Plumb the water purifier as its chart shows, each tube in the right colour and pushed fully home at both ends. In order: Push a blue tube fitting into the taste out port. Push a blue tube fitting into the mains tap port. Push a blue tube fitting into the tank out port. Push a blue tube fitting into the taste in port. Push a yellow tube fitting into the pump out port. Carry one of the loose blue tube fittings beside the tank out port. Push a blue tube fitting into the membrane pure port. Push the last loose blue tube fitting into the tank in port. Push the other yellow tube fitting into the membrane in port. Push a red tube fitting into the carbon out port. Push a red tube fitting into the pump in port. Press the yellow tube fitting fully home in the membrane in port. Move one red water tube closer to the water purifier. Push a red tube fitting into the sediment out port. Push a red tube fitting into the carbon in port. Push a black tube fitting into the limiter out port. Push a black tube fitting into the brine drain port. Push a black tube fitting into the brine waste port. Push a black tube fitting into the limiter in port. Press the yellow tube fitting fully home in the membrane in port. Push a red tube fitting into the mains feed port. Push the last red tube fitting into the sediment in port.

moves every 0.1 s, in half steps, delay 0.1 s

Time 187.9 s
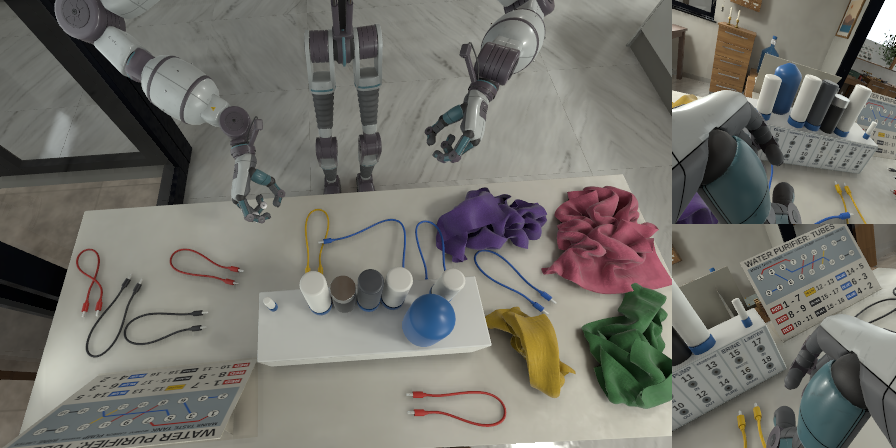C564 R442706362567559456448495415012t524536633i526581635m509555593e333630472 L549679384425561475478511597012t524464633i526419635m509445593e640679520

R453496517497486498500
R478498508499492497500
R486498503499494497500
R486498503498496499500
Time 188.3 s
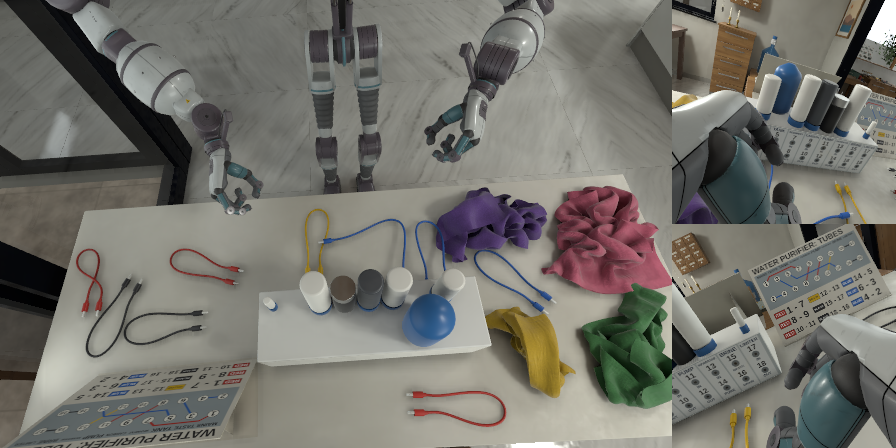C564 R433704366573557461457494410012t524536633i526581635m509555593e330625479 L549679384425561475478511597012t524464633i526419635m509445593e640679520

R485498505498496499500
R487496506498496499500
R487498506498496499500
R487498506e496498517
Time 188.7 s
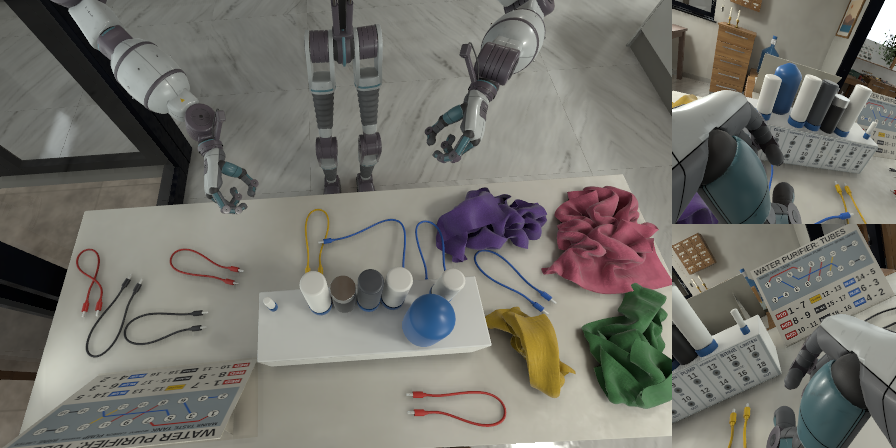C564 R430704367574556463460493409012t524536633i526581635m509555593e329623481 L549679384425561475478511597012t524464633i526419635m509445593e640679520

R487498506498496499500e496502521
R487498506e497506524
R487498506498496499500e498512525
R487498506498496499500e497510527
